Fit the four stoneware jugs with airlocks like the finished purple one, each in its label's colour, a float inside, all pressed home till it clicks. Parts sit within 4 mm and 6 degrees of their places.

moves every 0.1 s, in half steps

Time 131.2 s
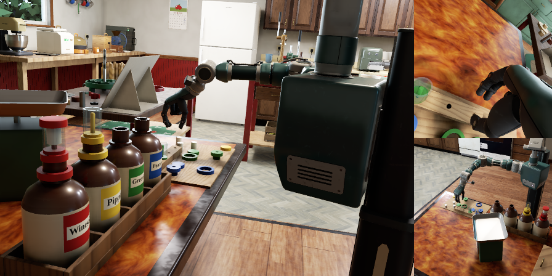C514 R479577589500600500408500539033t515523624i524570625m506571625r491540566l478539560e582524560

R523550598503514501500
R518546587502512499500
R516538569502508499500
R510524543
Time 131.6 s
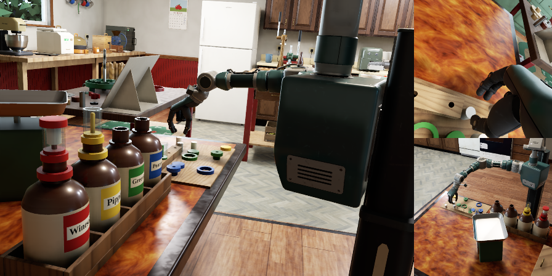C514 R482586606500600500411500546033t515523624i524570625m506571625r491540566l478539560e579529561

R506510517501502502500
R503500501
hold
hold
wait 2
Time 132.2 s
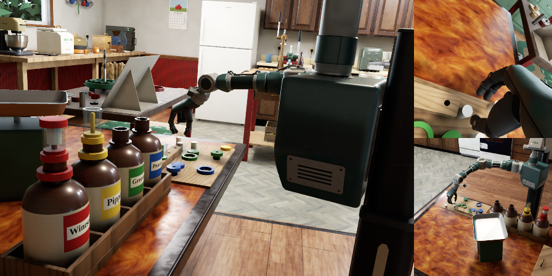C514 R483587608500600500411500546033t515523624i524570625m506571625r491540566l478539560e578530561

hold
R499496496
hold
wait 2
R505516496t500502500i500498500m500497500
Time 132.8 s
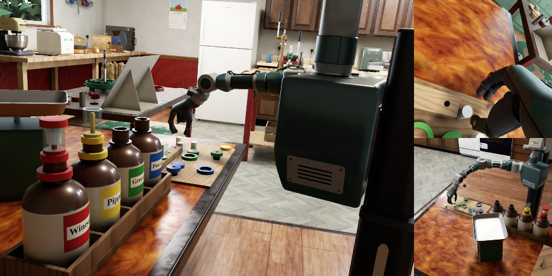C514 R483587608500600500411500546033t515523624i524570625m506571625r491540566l478539560e578530561

R509532495t501503500i500499500m500498500l501500499
R509544495t501507499i500497500m500497499r499500497l501500497e498510501
R505542496t501500500i500501500m500499500r499500500l501500500
R502534495t500503500i500498500m500497500r499500500l500501500
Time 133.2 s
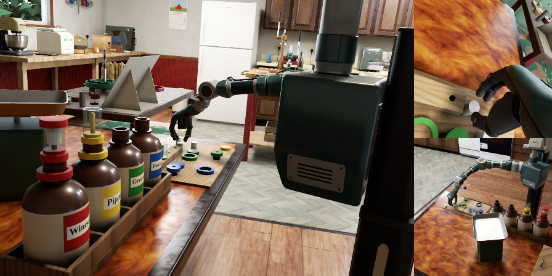C514 R484594608500600500411500546025t516528624i524568625m506568625r490540564l479539558e578531561

R502526495t499498500i500500501m500501500r500500502l500500501
R501510497t499498500i500499500m500501500l500500501
hold
hold
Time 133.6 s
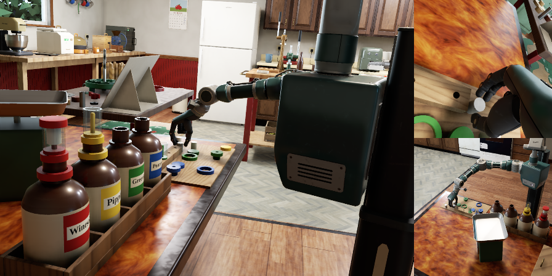C514 R484598607500600500411500546028t515525624i524568625m506568625r490540566l479539560e578533561

R500498496t500501500i500497500m500498500
Rt500504500i500496500m500495500
Ri500496500
Ri500495500m500495500
Rt500503500i500495500m500495500
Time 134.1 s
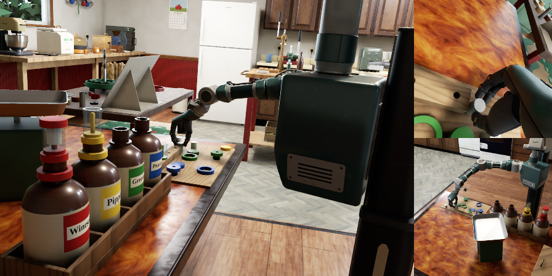C514 R484598607500600500411500546020t515528624i524563625m506563625r490540566l479539560e578533561

Rt500498500i499500500m500495500
Ri500501500m500495500
Rt501504499i500497499m500500499l500500499
Rt501508499i500496499r500500497l500500498
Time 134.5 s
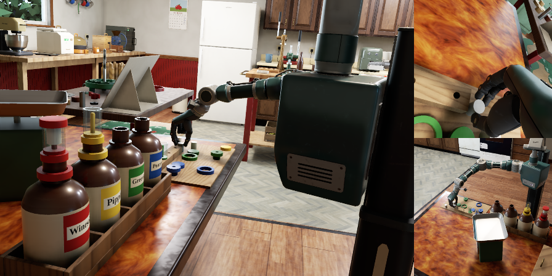C514 R484598607500600500411500546018t515527624i524562625m506559625r490540566l479539560e578533561

Rt500506499l501500497
Rm500499500r500500497
Rt500503500r500501498l501501498
Rr500501498
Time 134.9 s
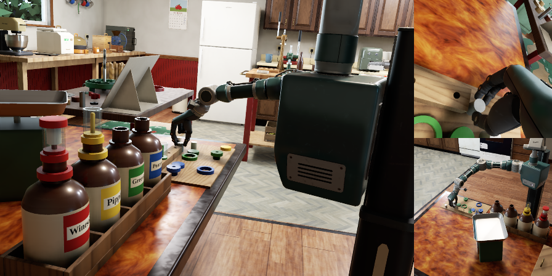C514 R484598607500600500411500546017t514529624i524562625m506560625r490540562l479539556e578533561

Rl500501499
R500484496t501506498i499496499m500498499r500500498l500500499
R500460496l500500499
R497430486l500500499
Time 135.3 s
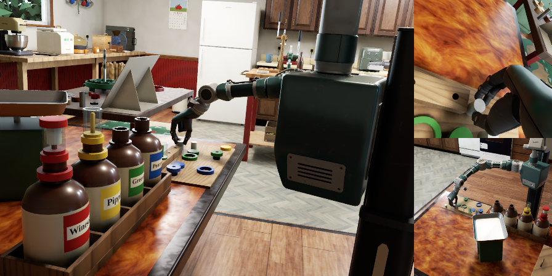C514 R484595607500600500411500546016t515529624i524562625m506560625r490541560l479540555e579532561

R496408472500496500500t501505499i499495499r500501499
R490400452500492500500e508462499
R486402437501488497500t501506499l500500499e509462496
R484410425501488497500
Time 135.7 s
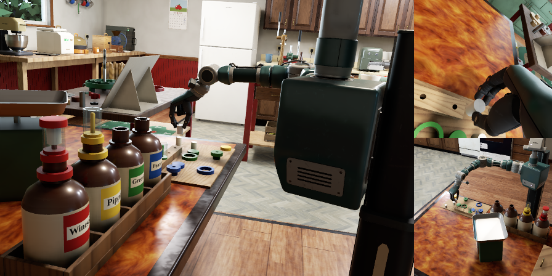C514 R482577599500600500409500542016t515529624i524561626m506560625r490542560l478540554e581525560

R483416417500488500500m500498500r500500499
R483426410498488501500t501507499
R481430406500488500500m500497499r500501499l501501499
R478436403500488500500r500501499
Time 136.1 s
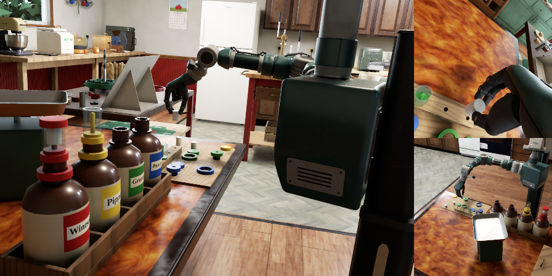C514 R478561582500600500406500535016t515529624i524561626m506559625r490542559l478540553e582520560

R477440402500486500500i499495499l500501499e486472497
R479444399500486500500
R478446397499488498500
R480452396499488498500t501505499m500499500
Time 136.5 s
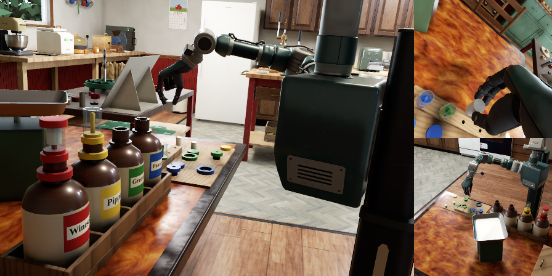C514 R474550562500600501403500526016t515529624i524561626m506559625r490543558l478541552e579515559

R477450395500488500500t501506498l501499501
R478454393500488500500r500499501e466468489
R476456393498488501500t501505499i500496499e461466487
R476458393498486501500m500498499l500500501e460466485
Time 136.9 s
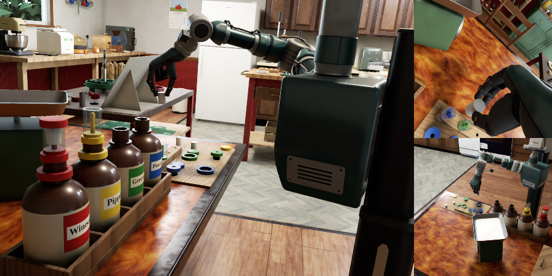C514 R470540541500600501402500518016t515529624i524561626m506560626r490542559l479540553e572508557

R476460392500486500500
R478462391500488500500
R477466389500488500500t501506498
R478468391498488501500
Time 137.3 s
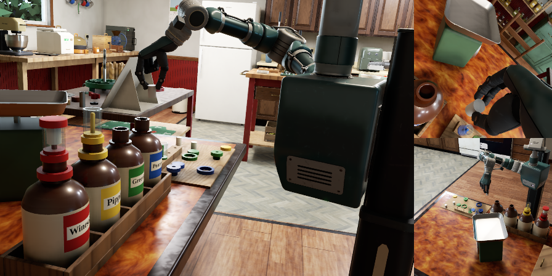C514 R465533519500600500400500509016t515529624i524561626m506559625r490542559l478541554e562502553

R477470389500488500500i499495498e445464468
R477470389500488500500t501506499e445462463
R476472387500488500500e441464458
R477474389498486501500e440472456
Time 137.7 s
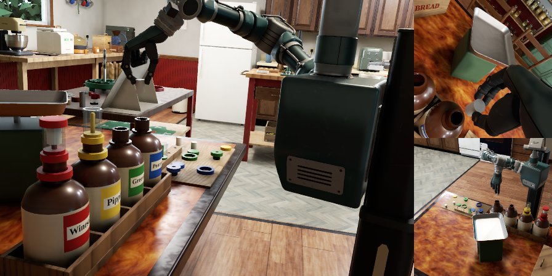C514 R460527497500600500400500500016t515529624i524561626m506559625r490542559l478541554e550494545

R477476389498486501500e438472451
R476480387500488500500t502507499l500500499
R475482385500488500500
R475486385500488500500r499501499
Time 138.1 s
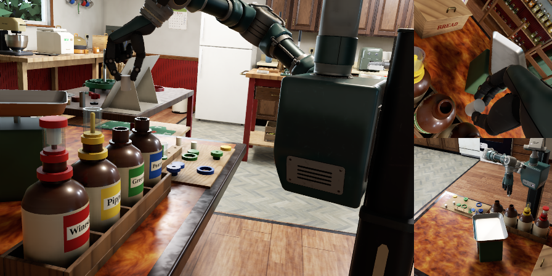C514 R455523474501600500400501491016t515529624i524561626m506559625r490542559l478541553e538489534

R476488387498488501500e443482436
R476494387498488501500e446482431
R476498387501488502500t501507498
R480504398500490500500
